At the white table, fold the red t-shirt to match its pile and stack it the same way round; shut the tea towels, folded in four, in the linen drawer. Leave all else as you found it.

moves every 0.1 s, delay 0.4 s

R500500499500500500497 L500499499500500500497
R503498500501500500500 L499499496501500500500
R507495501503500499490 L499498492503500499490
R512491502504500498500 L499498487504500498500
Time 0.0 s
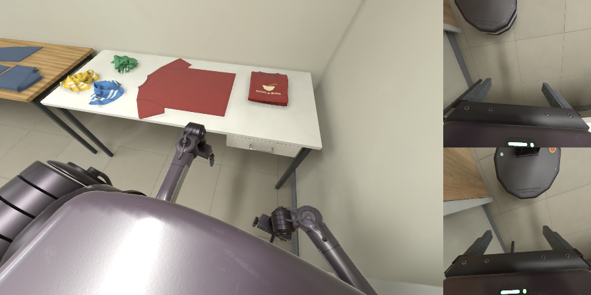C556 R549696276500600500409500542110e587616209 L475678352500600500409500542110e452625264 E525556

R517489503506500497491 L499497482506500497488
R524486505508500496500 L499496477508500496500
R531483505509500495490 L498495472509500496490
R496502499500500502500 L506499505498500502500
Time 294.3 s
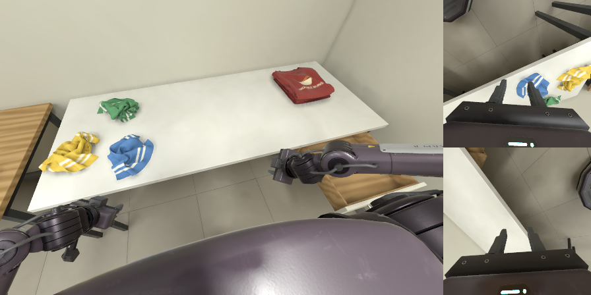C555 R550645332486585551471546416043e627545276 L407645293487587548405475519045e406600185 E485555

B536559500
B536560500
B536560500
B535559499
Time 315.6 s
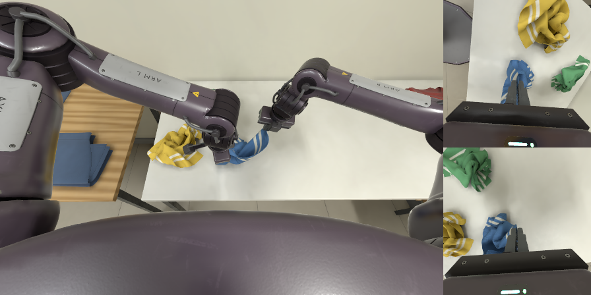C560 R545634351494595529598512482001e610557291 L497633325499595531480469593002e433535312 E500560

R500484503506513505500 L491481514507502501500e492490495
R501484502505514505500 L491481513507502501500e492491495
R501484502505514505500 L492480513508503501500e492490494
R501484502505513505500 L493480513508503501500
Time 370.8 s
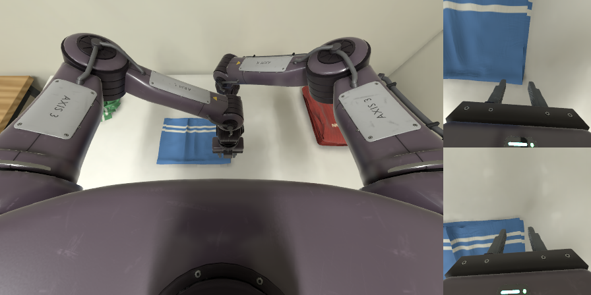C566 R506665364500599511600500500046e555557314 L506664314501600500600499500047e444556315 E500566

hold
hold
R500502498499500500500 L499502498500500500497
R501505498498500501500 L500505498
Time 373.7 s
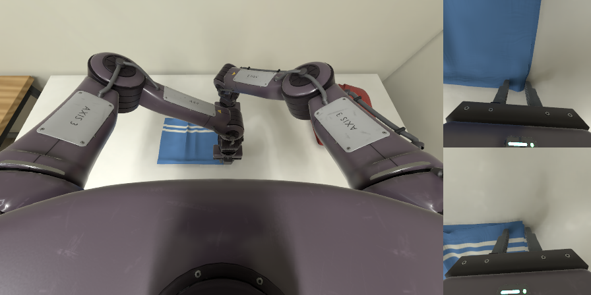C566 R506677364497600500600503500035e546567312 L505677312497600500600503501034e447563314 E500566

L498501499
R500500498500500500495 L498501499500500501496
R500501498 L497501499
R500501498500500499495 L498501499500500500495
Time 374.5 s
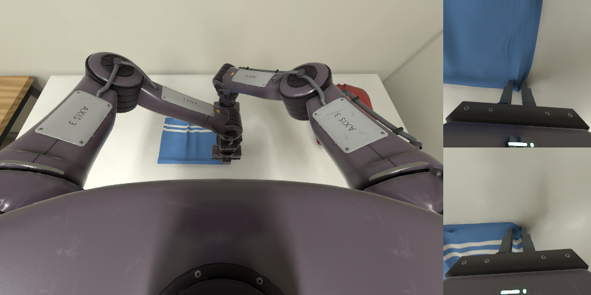C566 R505677364497600500600503500017e544567312 L504677312497600500600503501017e446563314 E500566

L498501499
R500501498 L498501499
hold
R499501498 L498501498
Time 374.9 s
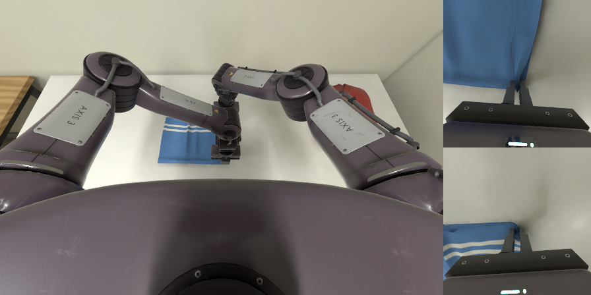C566 R504677364497600500600503500010e543568311 L503677313498600500600502501009e446563314 E500566

L498501498500500500490
L498501499
R500501497500500500495
hold
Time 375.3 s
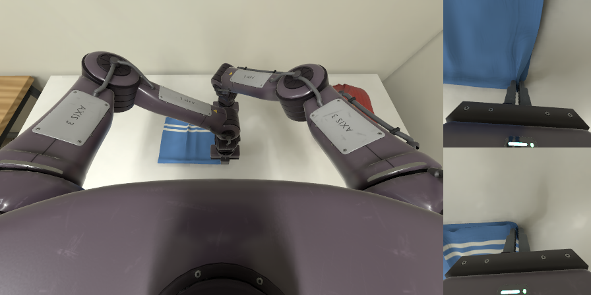C566 R504676364497600500600503500005e543568311 L503677313498600500600502501005e445563314 E500566

R500501498
hold
hold
hold
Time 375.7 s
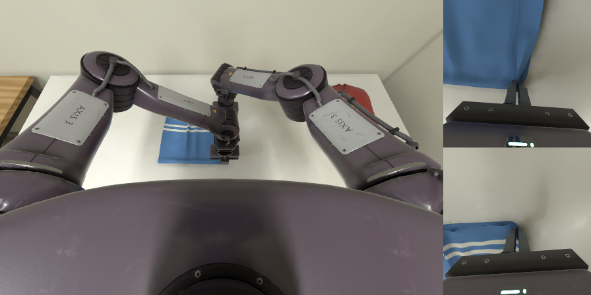C566 R503676364497600500600503500005e543568311 L502677313498600500600502501004e444563314 E500566

hold
R500499498 L498498498
R499496498500500499500 L497495498
R498492498 L498491498
R496487498501500499500 L497488498500500499500
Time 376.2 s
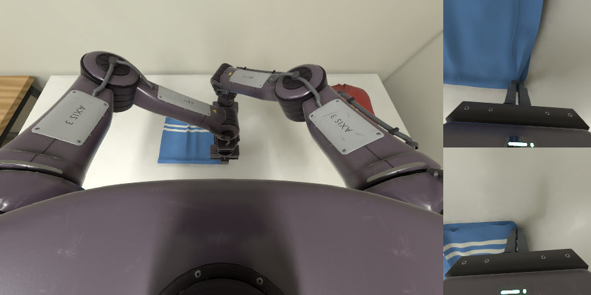C566 R503676364497600500600503500002e542568311 L502677313498600500600502501004e444563314 E500566

R495484498501500498500 L495485499500500498500
R494482498 L493483499
R493482498501500499500 L493483499
R495482499502500499500 L493483499
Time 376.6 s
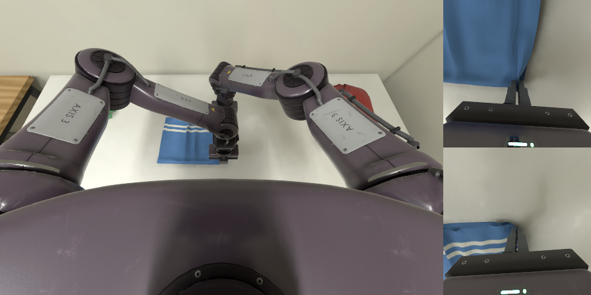C566 R503674363498600500600502500002e542567311 L501674312498600500600502501004e443562314 E500566

R495485498502500500500 L494485498e492487501
R495487498 L495487499
R496490498501500500500 L496491499
R498492499 L497494499
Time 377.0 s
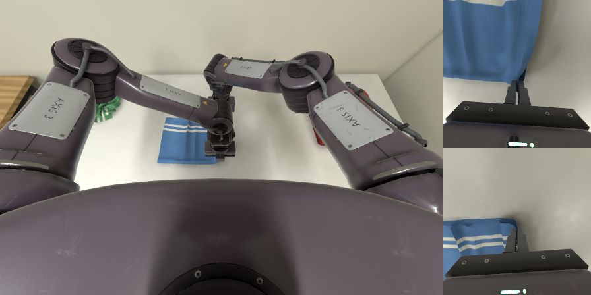C566 R500667363500600501600500500002e543562312 L499667312500600500600500501004e438557314 E500566

L499496499
L500498499
hold
hold
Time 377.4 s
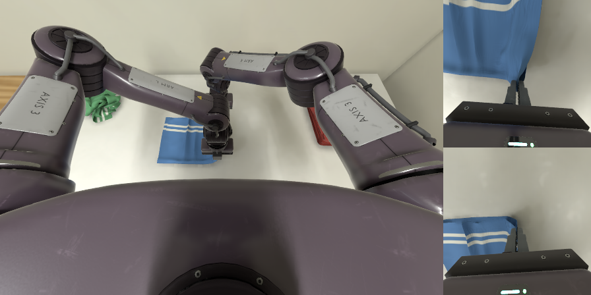C566 R497662363500600503600500500002e544558313 L496662312500600500600500501004e435553314 E500566

R500499498
hold
hold
R501499498
hold
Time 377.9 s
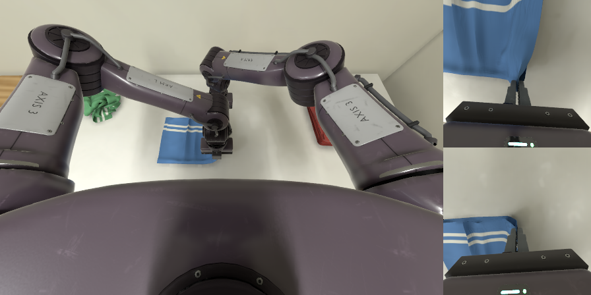C566 R497661363500600503600500500002e544558313 L496661312500600500600500501004e434552314 E500566

hold
hold
R500494498 L500495499
R499488498 L500489499
R498482499499499500500 L499482499
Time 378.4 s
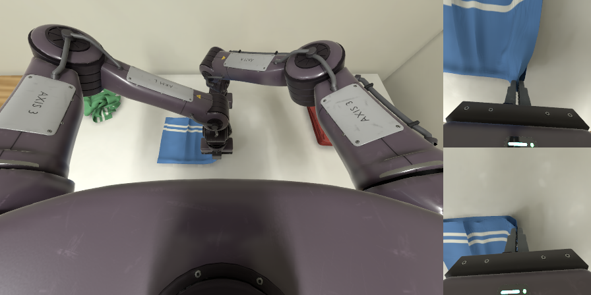C566 R497661363500600503600500500002e544558313 L496661312500600500600500501004e434552314 E500566

R497478499 L498477499
R497472499498500500500 L497472499
R498467499498501500500 L497468499
R499465500499502500500 L497466500500502500500
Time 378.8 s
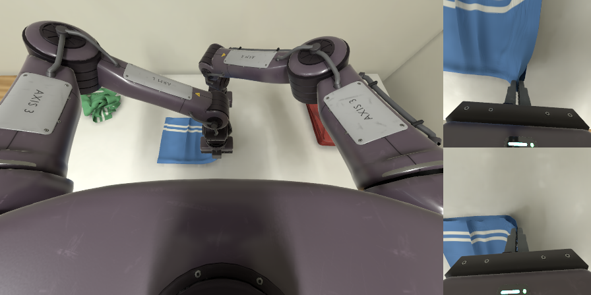C566 R497658363500600503600500500002e545556314 L496658312500600500600500501004e434551314 E500566

R501465500499504500500 L496465501500504500500
R504465501499505500500 L496465502500505500500e491475495
R506465501500506500500e503478499 L496466503499506500500e491477495
R507466501500506500500e502474498 L495466503499506500500e492475493
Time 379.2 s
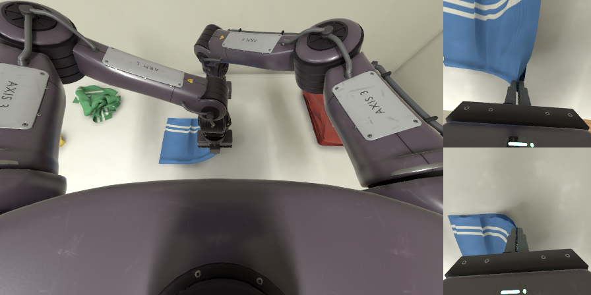C566 R495645364500600501600500500002e545550314 L495645312500600500600500500004e430544314 E500566

R508466502500506500500e501475497 L495466504500507500500e494469491
R511467501500508500500e502475496 L494467504500509500500e494471490
R513467501500511500500e505474495 L495468505500511500500
R514468501500512500500e505478495 L495469507500512500500
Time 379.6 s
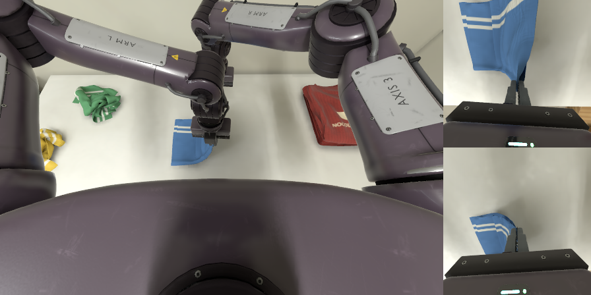C566 R497630365500600500600500492002e548541314 L492630314500600500600500492004e425534312 E500566

R516469501500513500500e505479494 L495470508500512501500e496477489
R518471501500513500500e507482495 L495470510500513501500e499472487
R519473501500513500500e507484495 L496472511500514500500e499477488
R519476500500513500500e506486495 L497477511500513500500
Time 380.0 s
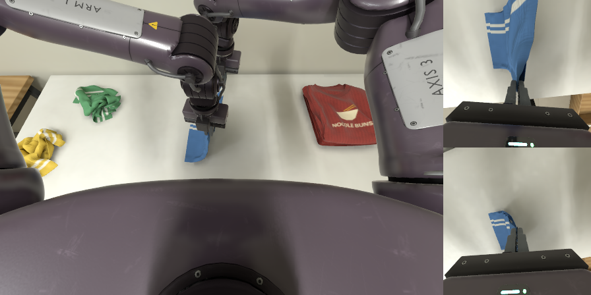C566 R501616366500600500598500478002e551528313 L490616317501600500597499478004e422522307 E500566

R518481500500513500500e506488495 L497481511500513500500
R517484500500513500500e505490496 L498484511500513500500
R517486500500513500500e505491496 L499486512500513500500
R519488500500513500500 L500488513500513500500
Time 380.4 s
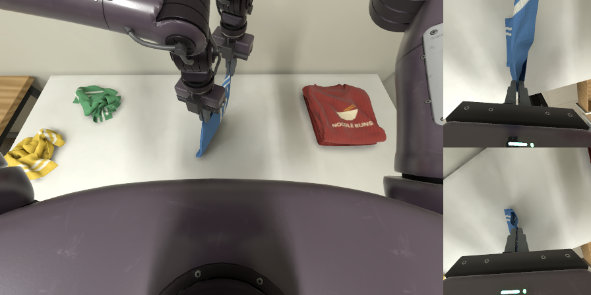C566 R509604367500600500591500459002e555519310 L488604322500600500591500459004e420511302 E500566

R520488500500513500500 L501489514501513500500
R519490499500513500500e506495497 L501490514501514501500
R518491499500513499500e504493496 L501491514500514501500
R518491499500513500500e505496498 L501491515500513500500
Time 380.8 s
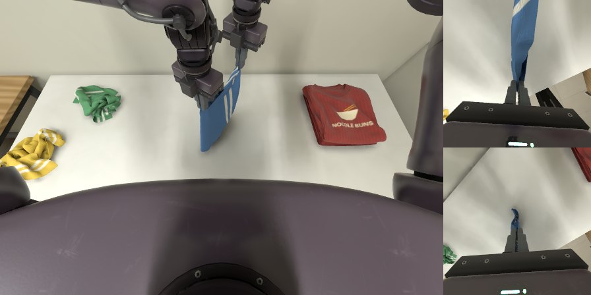C566 R516597368500600500581500442002e560513307 L487597327500600500581499442004e420507299 E500566

R518493499500513500500e507499499 L502493516500512500500
R516495499500512500500 L502495514500511500500
R513497499500509500500 L502497512501510500500
R509498499500507500500 L502498508501507500500
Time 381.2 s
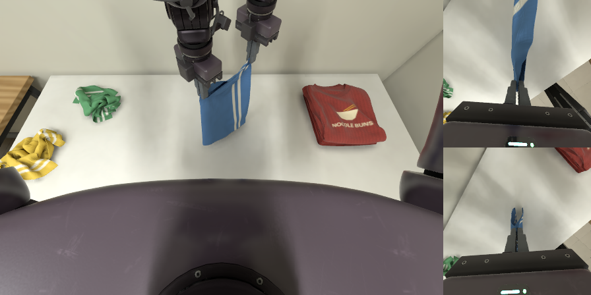C566 R524593368500600500568500427002e565510305 L487593334500600500568500426004e423504298 E500566

R506498499500505499500 L501498505500505500500
R503499498 L500498502
R501499498500501500500
R500499498
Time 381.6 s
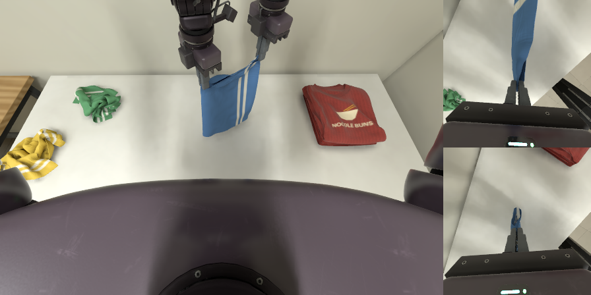C566 R531591369500600500556500417002e569510304 L488591341500600500555500417004e427503299 E500566

hold
hold
hold
hold
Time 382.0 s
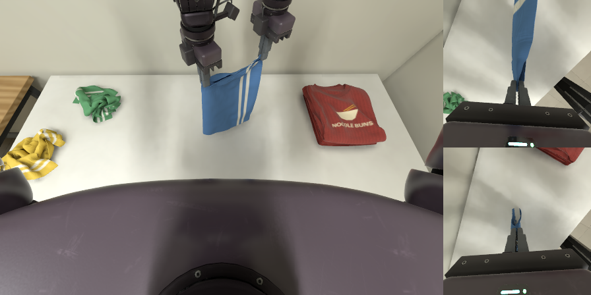C566 R532591369500600500552500415002e570510304 L488591342500600500553500415004e428503299 E500566

hold
hold
hold
hold
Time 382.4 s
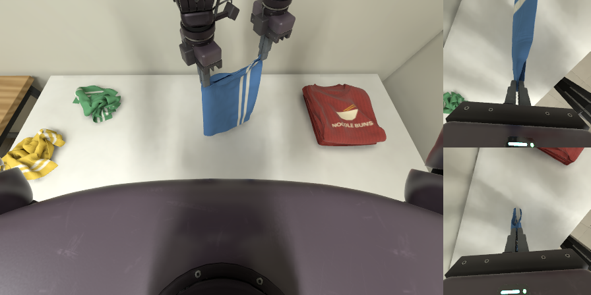C566 R532591369500600500552500415002e570510304 L488591342500600500553500415004e428503299 E500566

hold
hold
hold
hold
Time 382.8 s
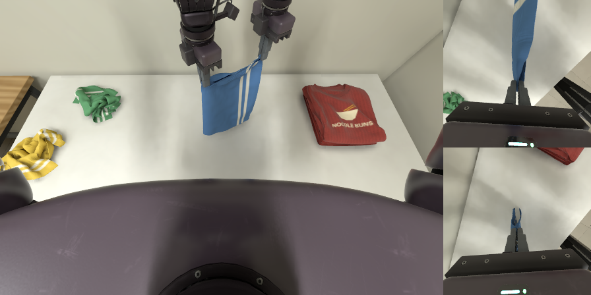C566 R532591369500600500552500415002e570510304 L488591342500600500553500415004e428503299 E500566

hold
hold
hold
B498498498
B494493494
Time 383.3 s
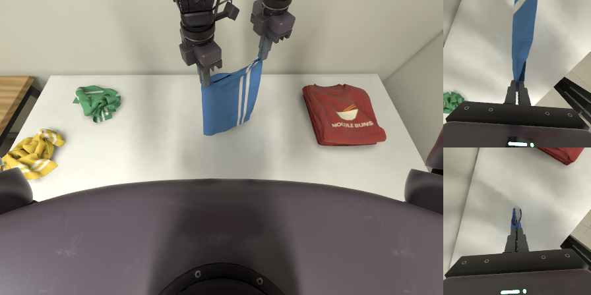C566 R532591369500600500552500415002e570510304 L488591342500600500553500415004e428503299 E500566

B488486488
B483479483
B478473478
B472468473
B467464468
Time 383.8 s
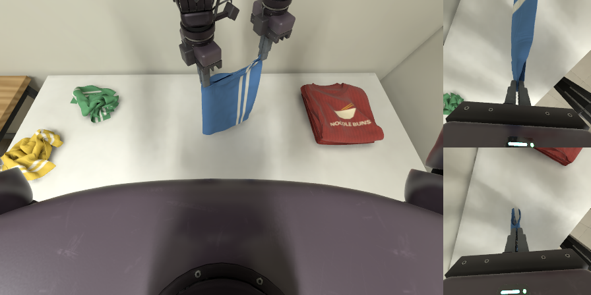C566 R532591368501600500553499415002e571510304 L489591341500600500553500415004e429503298 E500566

B464460465
B461456462
B459453460
B456451457
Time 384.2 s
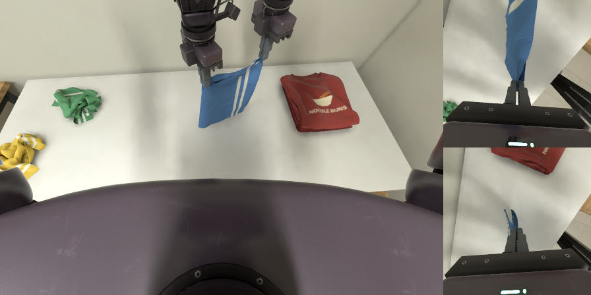C566 R532591368500600500552500415002e568509305 L489591341500600500553500415004e426502299 E500566

B454449455
B454448455
B454449455
B455450456
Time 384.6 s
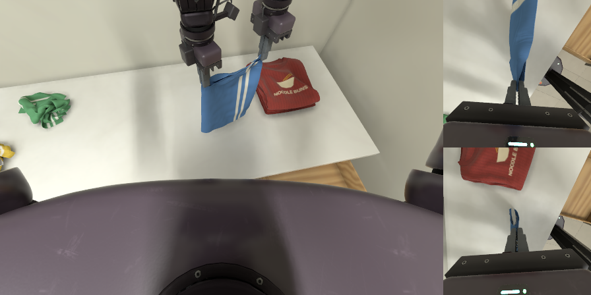C566 R532591368500600500552500415002e567510307 L488591342500600500553500415004e424502299 E500566

B456451457
B458453460
B461457463
B465461466
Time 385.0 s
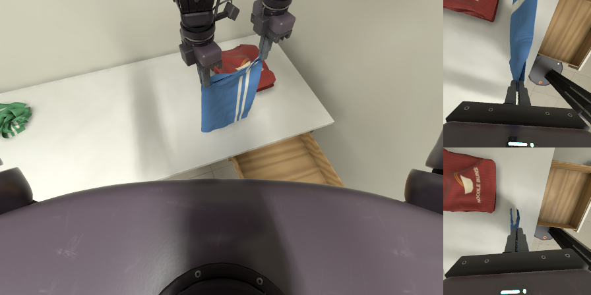C566 R532591368500600500552500415002e565510307 L488591342500600500553500415004e423503300 E500566

B469465469
B474469473
B479475479
B484481484
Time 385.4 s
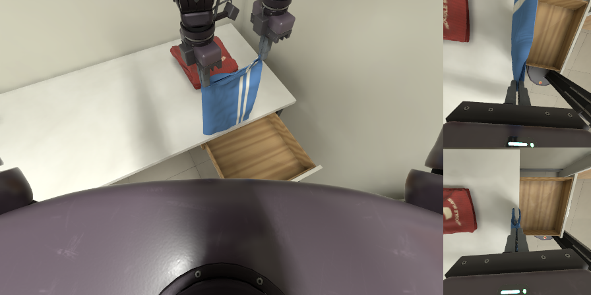C566 R532591369500600500552500415002e566510307 L488591342500600500553500415004e424503300 E500566

B489487489
B495493494
hold
hold
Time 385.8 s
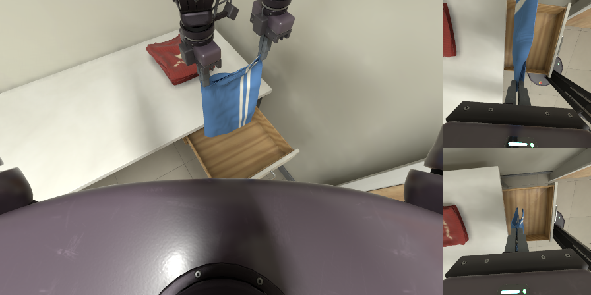C566 R531591369500600500552500415002e567510306 L488591342500600500553500415004e425503300 E500566

hold
hold
hold
hold
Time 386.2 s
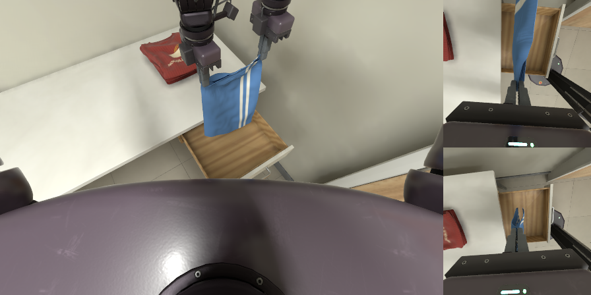C566 R532591369500600500552500415002e569510305 L488591342500600500553500415004e428503299 E500566

hold
hold
hold
hold
